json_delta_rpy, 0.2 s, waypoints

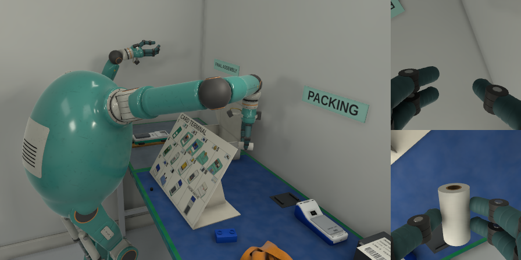R 404 -474 196, -1 -1 -100, 79 61 -1, 25, tips 0 -22 146, 12 20 146, -12 21 147. L 568 279 492, 95 -19 23, 7 89 46, 33, tips 0 26 146, 12 -24 147, -12 -25 147. Base. Camera -538 -1080 659, 68 64 -35, 69 -72 4

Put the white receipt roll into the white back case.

{"right": {"position": {"x": 24.6, "y": 43.5, "z": 23.0}, "rotation": {"roll": 0.0, "pitch": 0.0, "yaw": 8.0}, "grip": 0.08, "thumb": {"thumb_x": 0.0, "thumb_y": 6.2, "thumb_z": -1.7}, "index": {"index_x": 0.0, "index_y": -4.7, "index_z": -1.5}, "middle": {"middle_x": 0.0, "middle_y": -4.5, "middle_z": -1.1}}, "left": {"position": {"x": 0.0, "y": 0.2, "z": -0.1}, "thumb": {"thumb_x": 0.0, "thumb_y": -0.3, "thumb_z": 0.0}, "index": {"index_x": 0.0, "index_y": 0.1, "index_z": 0.0}, "middle": {"middle_x": 0.0, "middle_y": 0.4, "middle_z": 0.0}}, "base": {"forward": 0.0, "left": -0.1, "turn_left": 0.0}}
